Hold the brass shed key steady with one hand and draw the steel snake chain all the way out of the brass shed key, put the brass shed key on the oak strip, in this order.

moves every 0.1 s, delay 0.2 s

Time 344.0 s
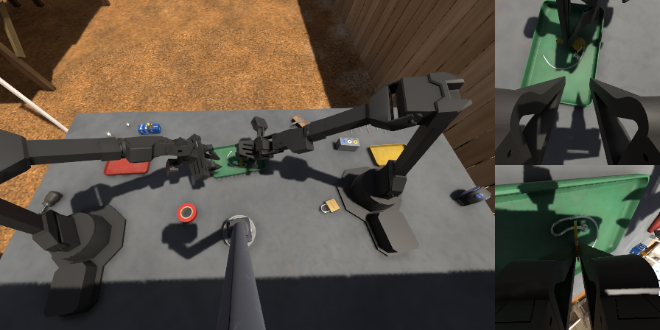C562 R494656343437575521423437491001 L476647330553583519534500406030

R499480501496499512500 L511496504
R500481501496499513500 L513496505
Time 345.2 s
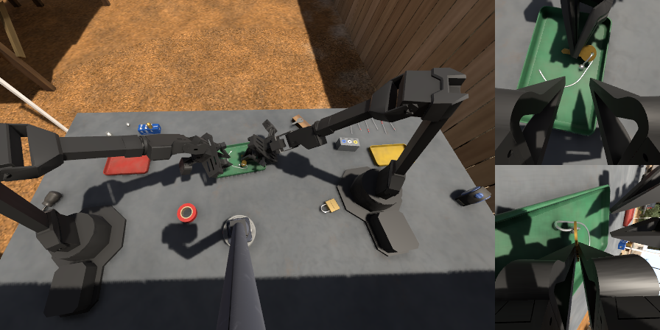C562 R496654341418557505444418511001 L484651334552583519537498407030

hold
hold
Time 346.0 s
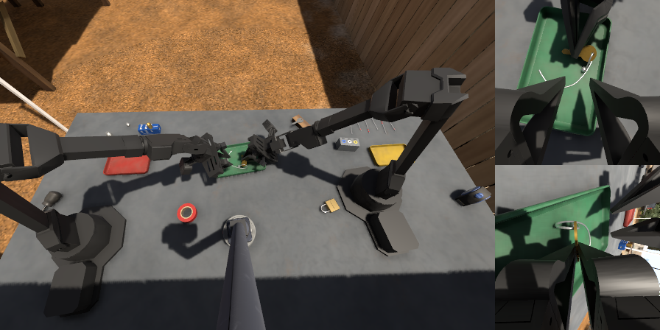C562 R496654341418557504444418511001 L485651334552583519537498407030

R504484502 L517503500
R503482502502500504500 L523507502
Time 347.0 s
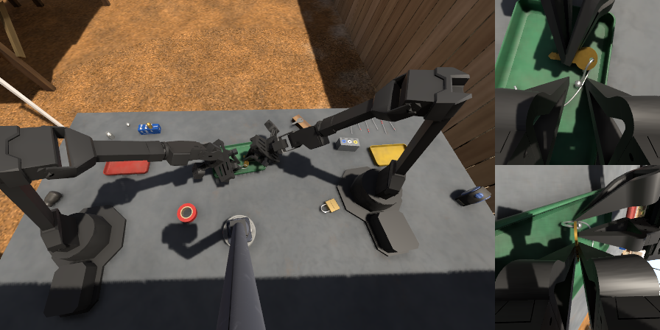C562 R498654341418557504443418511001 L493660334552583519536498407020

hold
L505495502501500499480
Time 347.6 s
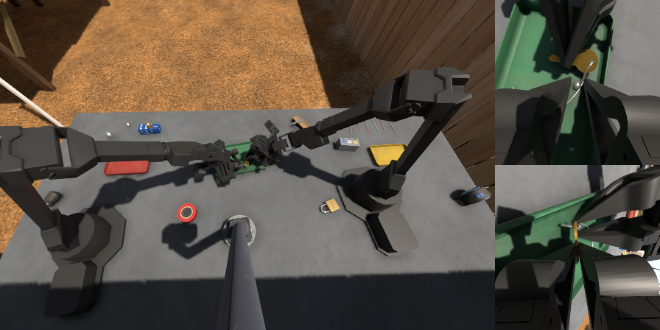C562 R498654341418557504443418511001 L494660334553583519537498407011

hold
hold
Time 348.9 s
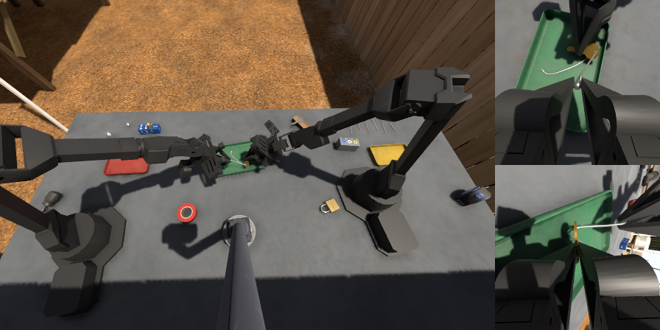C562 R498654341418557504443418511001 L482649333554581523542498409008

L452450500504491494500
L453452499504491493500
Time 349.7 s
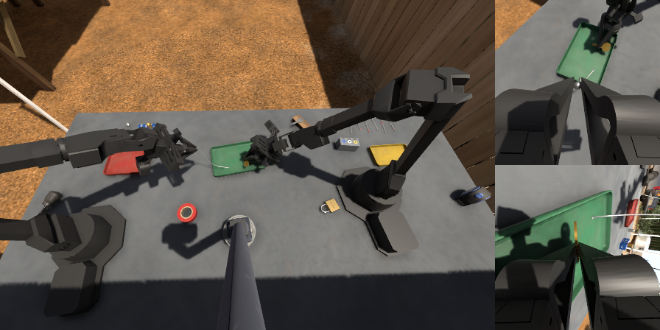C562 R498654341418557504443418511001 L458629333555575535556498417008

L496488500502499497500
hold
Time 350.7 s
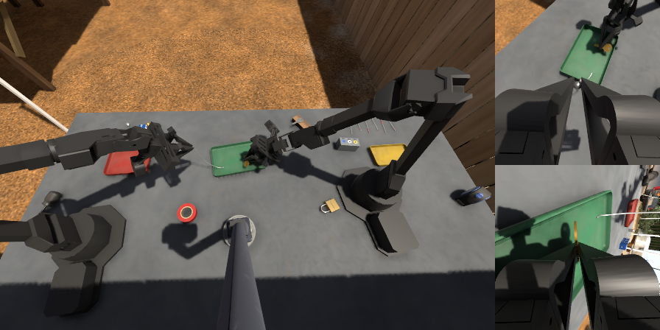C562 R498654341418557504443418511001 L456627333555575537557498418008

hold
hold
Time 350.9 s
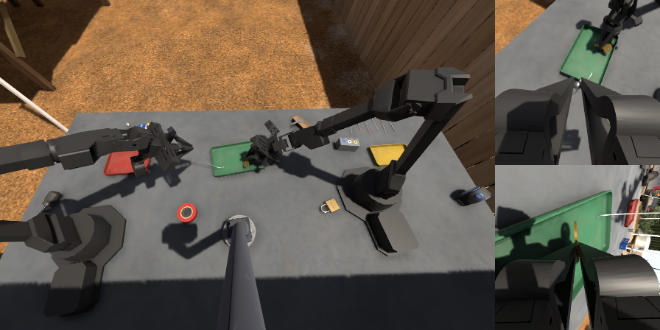C562 R498654341418557504443418511001 L456627333555575537557498418008

hold
hold
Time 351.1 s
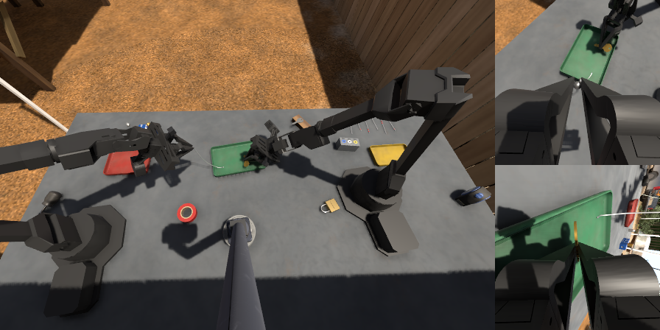C562 R498654341418557504443418511001 L456627333555575537557498418008

hold
hold
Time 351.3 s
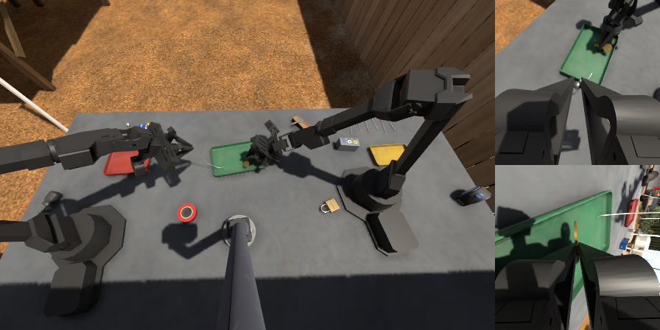C562 R498654341418557504443418511001 L456627333555575537557498418008

hold
hold
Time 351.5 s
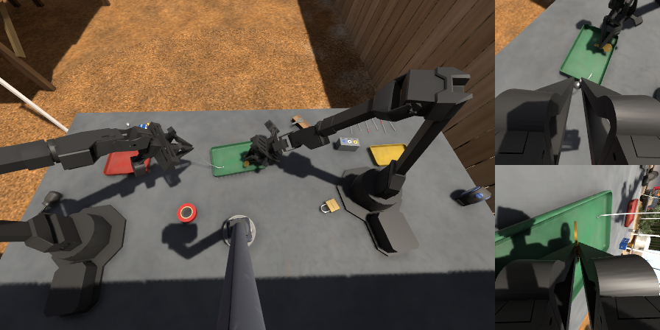C562 R498654341418557504443418511001 L456627333555575537557498418008

hold
hold
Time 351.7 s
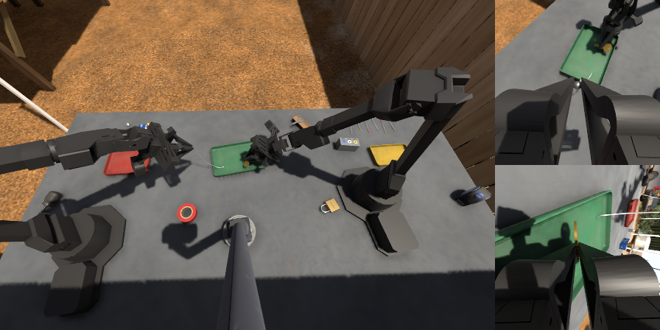C562 R498654341418557504443418511001 L456627333555575537557498418008

hold
hold
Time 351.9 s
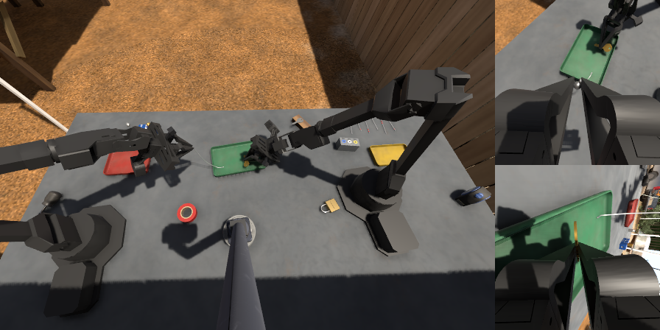C562 R498654341418557504443418511001 L456627333555575537557498418008

hold
hold
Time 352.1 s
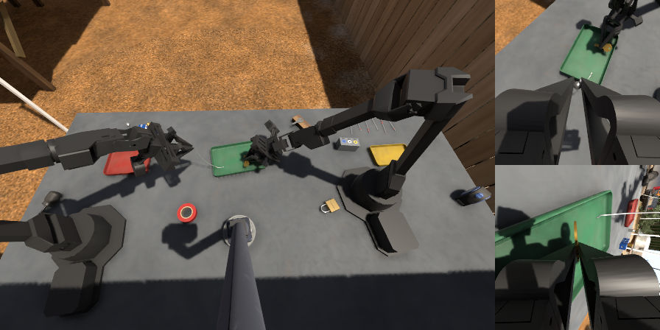C562 R498654341418557504443418511001 L456627333555575537557498418008

hold
hold
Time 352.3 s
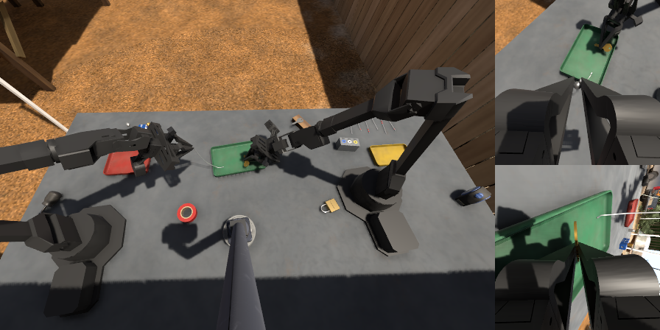C562 R498654341418557504443418511001 L456627333555575537557498418008

hold
hold
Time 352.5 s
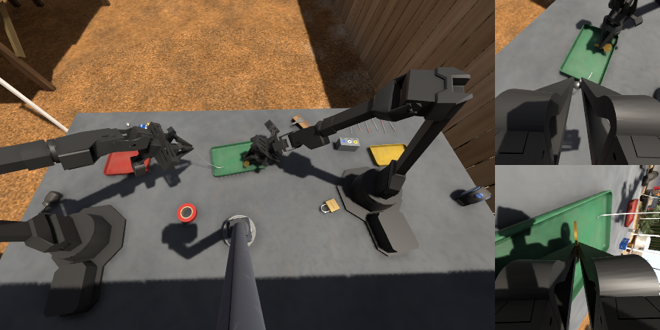C562 R498654341418557504443418511001 L456627333555575537557498418008

hold
hold
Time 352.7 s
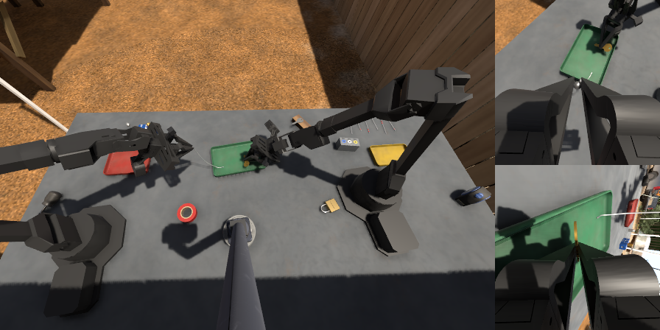C562 R498654341418557504443418511001 L456627333555575537557498418008

hold
hold
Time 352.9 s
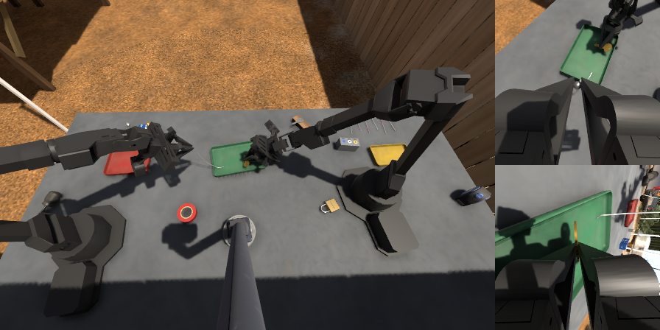C562 R498654341418557504443418511001 L456627333555575537557498418008

hold
hold
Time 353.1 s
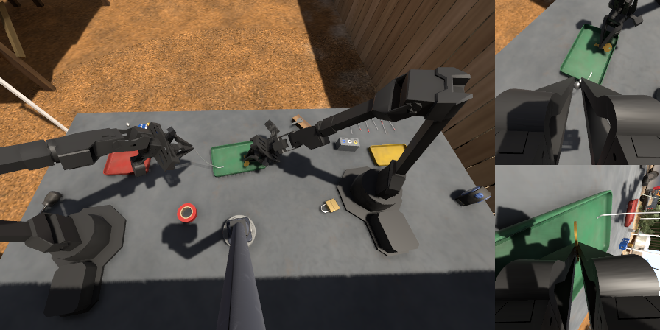C562 R498654341418557504443418511001 L456627333555575537557498418008

hold
hold
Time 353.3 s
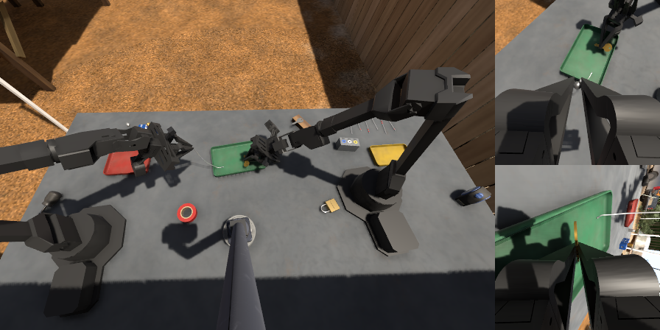C562 R498654341418557504443418511001 L456627333555575537557498418008

hold
hold
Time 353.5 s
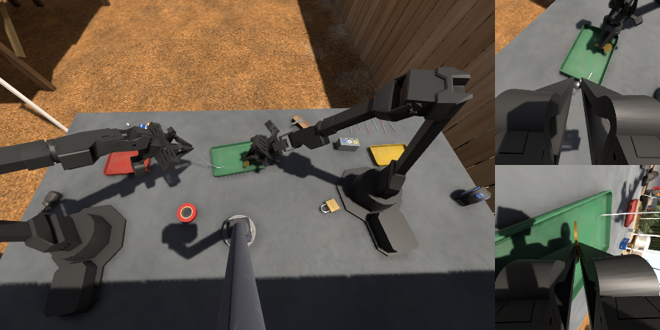C562 R498654341418557504443418511001 L456627333555575537557498418008

hold
hold
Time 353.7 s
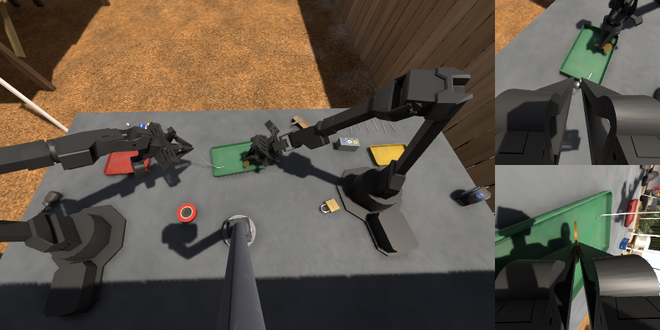C562 R498654341418557504443418511001 L456627332555575537557498418008

hold
hold
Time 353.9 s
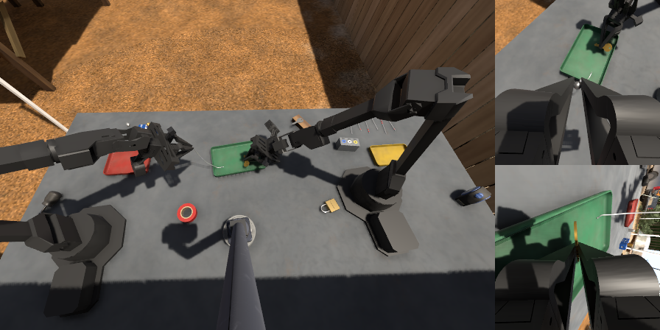C562 R498654341418557504443418511001 L456627332555575537557498418008

hold
hold
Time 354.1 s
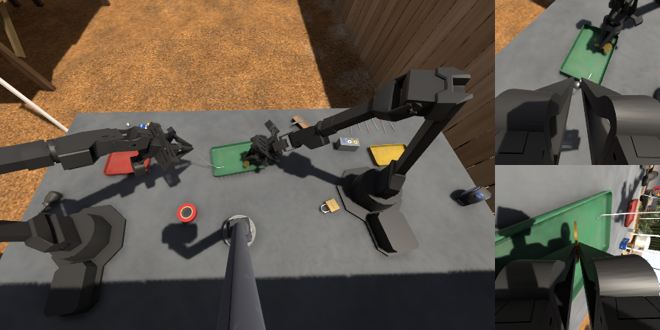C562 R498654341418557504443418511001 L456627332555575537557498418008

hold
hold
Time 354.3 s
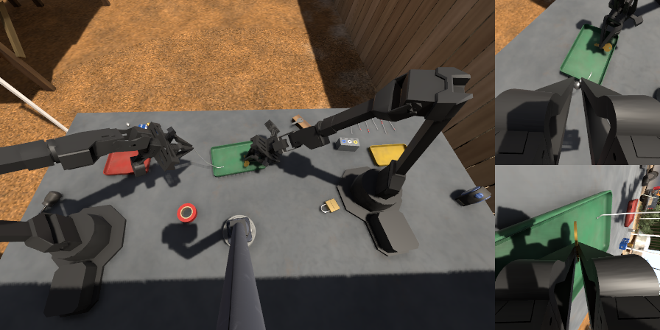C562 R498654341418557504443418511001 L456627332555575537557498418008

hold
hold
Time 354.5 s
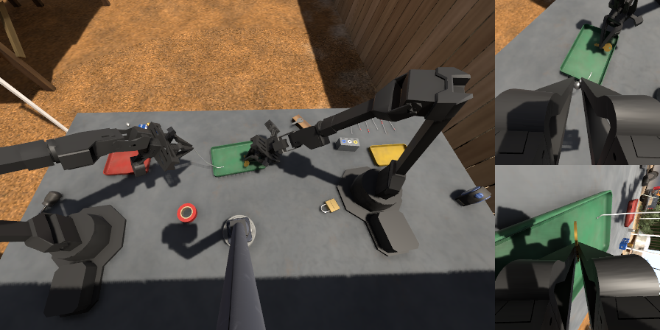C562 R498654341418557504443418511001 L456627332555575537557498418008

hold
hold
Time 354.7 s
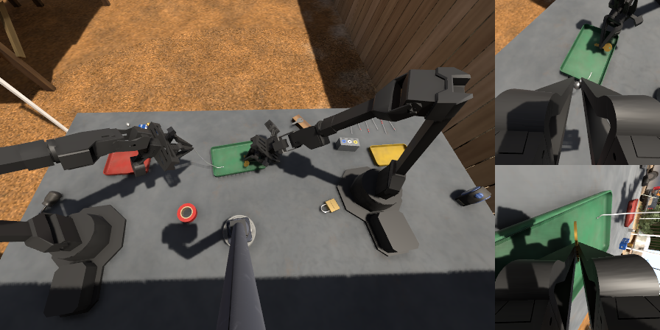C562 R498654341418557504443418511001 L456627332555575537557498418008

hold
hold
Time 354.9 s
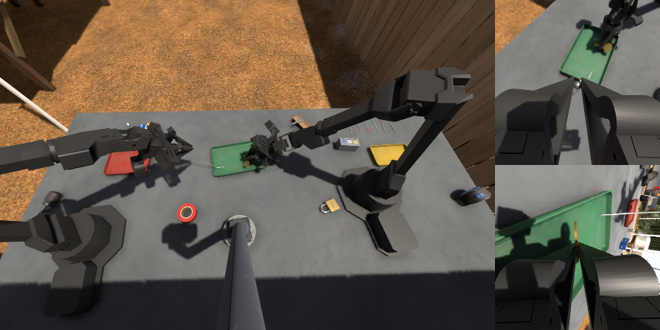C562 R498654341418557504443418511001 L456627332555575537557498418008

hold
hold
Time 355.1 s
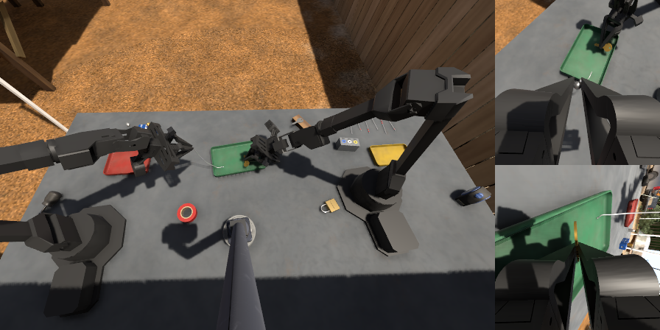C562 R498654341418557504443418511001 L456627332555575537557498418008

hold
hold
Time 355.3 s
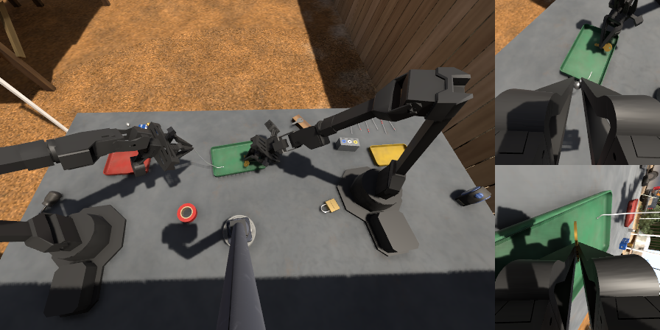C562 R498654341418557504443418511001 L456627332555575537557498418008

hold
R498479503502500505500 L504493500502501499500
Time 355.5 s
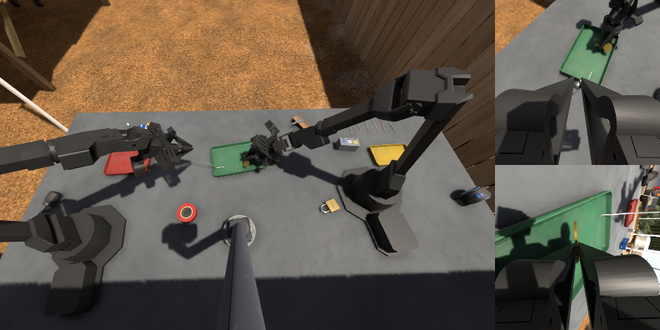C562 R498654341418557504443418511001 L456627332555575537557498418008

R500474504503500506500 L509496500501502499500
R508466508504501508500 L518497502501504500500
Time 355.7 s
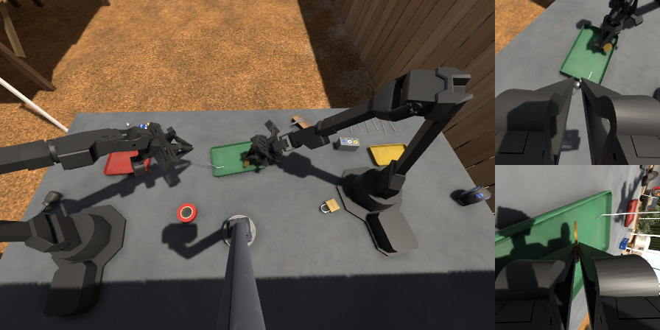C562 R498654341418557504443418511001 L456627332555575537557498418008

R518460512505501509500 L528498505501505500500
R533457520506502508500 L537498508502507499500
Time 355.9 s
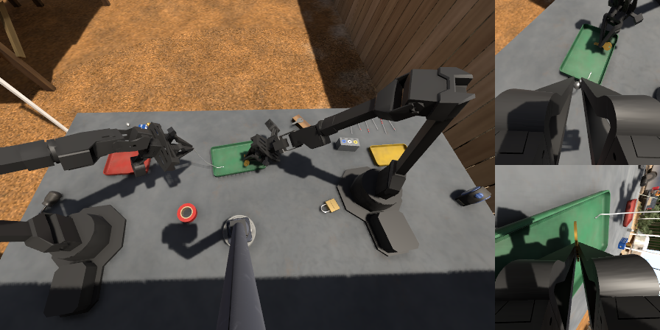C562 R498653341418556505444418510001 L457627332555575536556498417008

R547457527508502507500 L544499510502508499500
R558462534509503505500 L549501513502508499500
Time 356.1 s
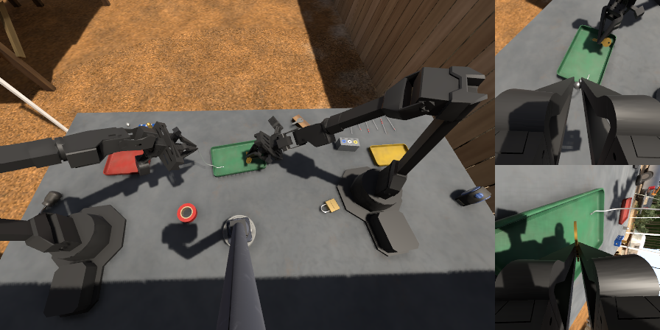C562 R501649343416554506447416509001 L460628333556575535554499416008

R565469537510503504500 L552504515502508499500
R570476540509504502500 L551510516502508499500
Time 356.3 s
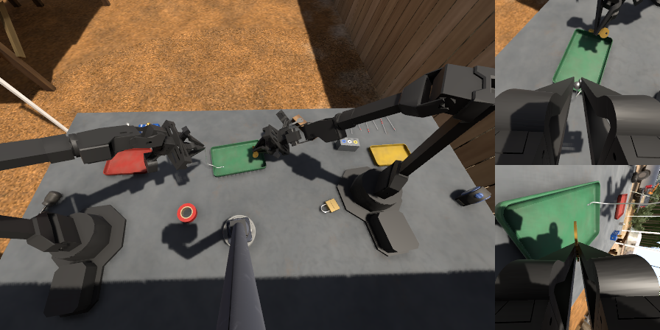C562 R509644347415552509448415507001 L467629334557575533550499414008

R573482541509505500500 L549516516501508500500
R575487541508506497500 L543526514500507501500
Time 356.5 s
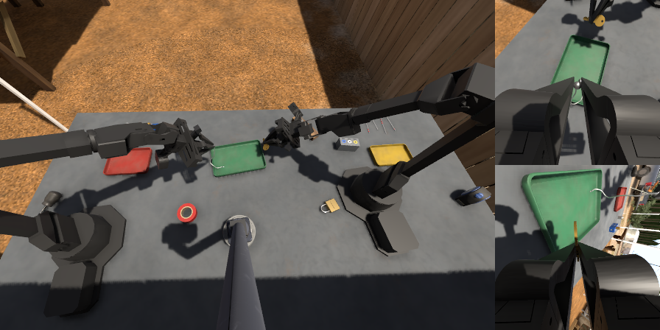C562 R519641353415551512449414504001 L474630336558575531547500411008

R576491541507506495500 L536533511499506503500
R573496540505506492500 L526539507498505504500
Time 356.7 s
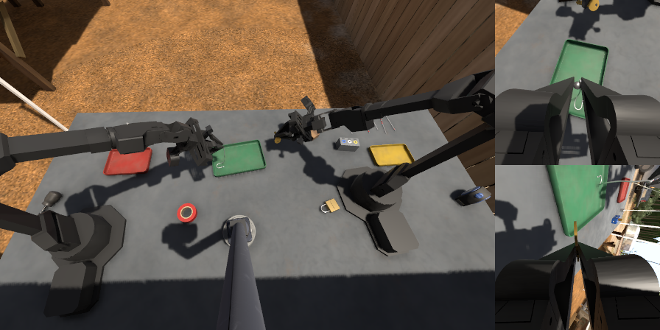C562 R530639360416551516448414503001 L481634338559576528542501409008

R570500538502505491500 L518539506497504505500
R562501534501503491500 L510534507497503504500
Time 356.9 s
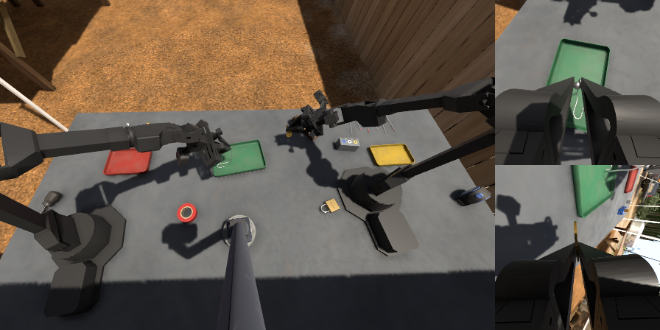C562 R542639366418554520445416503001 L486640340558578525539501408008

R553500531501501492500 L506528508497501503500
R539503523499500493500 L502520508498500502500
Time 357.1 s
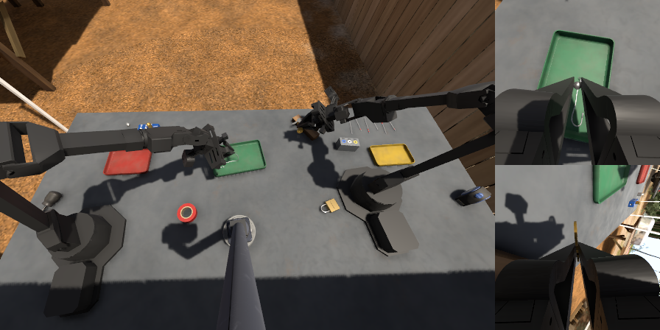C562 R553641371422559522441420505001 L488647340555580522537500407008

R526506516498499495500 L502512507499499501500
L502504506
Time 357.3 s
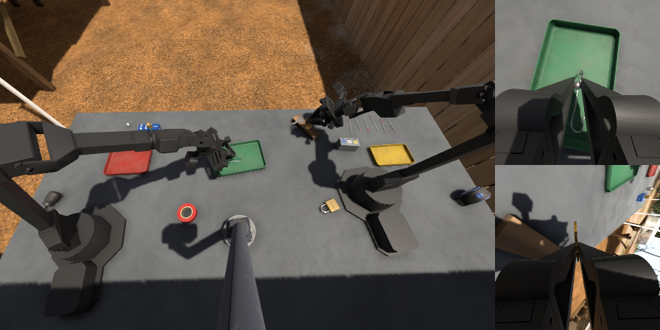C562 R561641375425562523437422505001 L488652341554582520536499407008

hold
R502498505 L503495505
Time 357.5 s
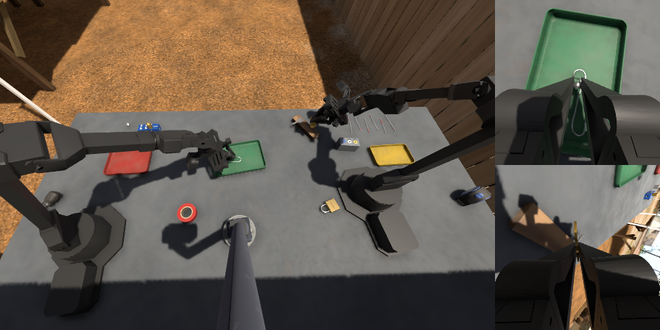C562 R565643377427565521435424506001 L488655341552583519537499407008

hold
hold
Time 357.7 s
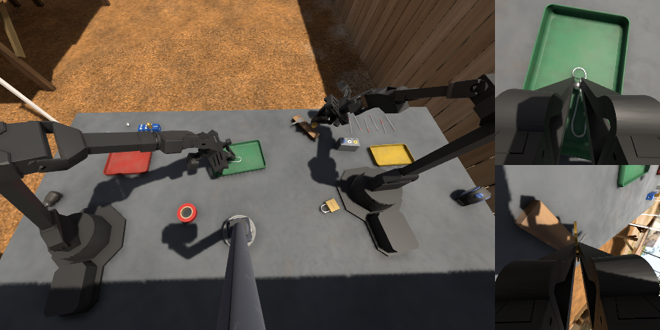C562 R565643377427565520434425506001 L488656341552583519537498407008

hold
hold
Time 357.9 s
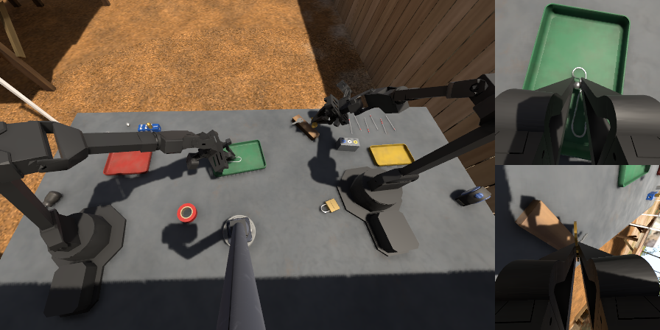C562 R565643377427565520434425506001 L488656341552583519537498407008

hold
hold
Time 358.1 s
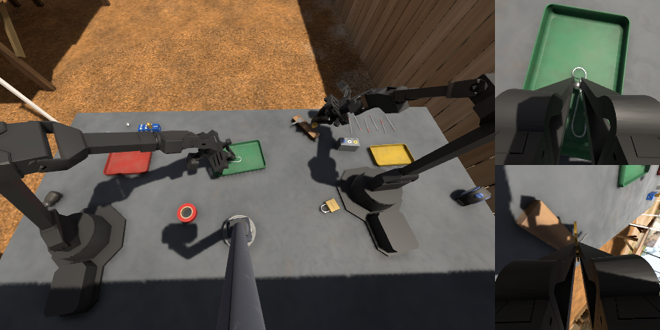C562 R565643377427565520434425506001 L488656341552583519537498407008

hold
hold
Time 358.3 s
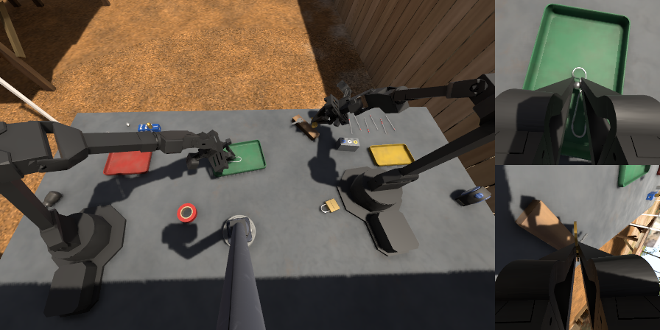C562 R565643377427565520434425506001 L488656341552583519537498407008

hold
hold
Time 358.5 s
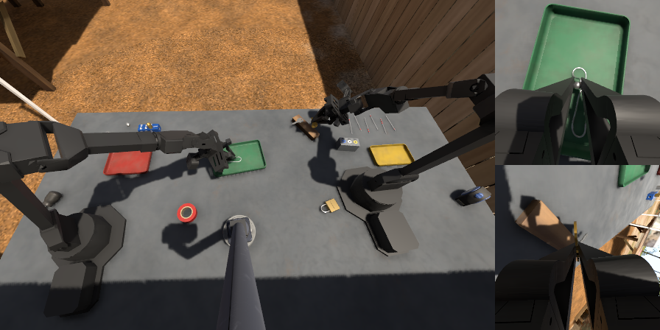C562 R565643377427565520434425506001 L488656341552583519537498407008

hold
hold
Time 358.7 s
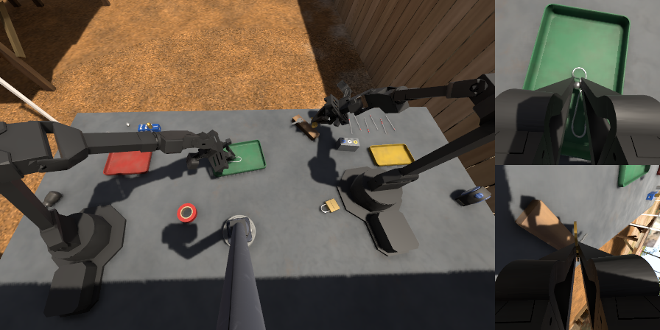C562 R565643377427565520434425506001 L488656341552583519537498407008

hold
hold
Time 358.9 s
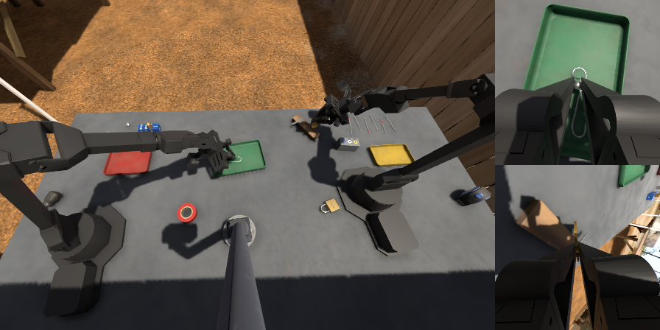C562 R565643377427565520434425506001 L488656341552583519537498407008

hold
R500501503501500500500 L506493505502500498500
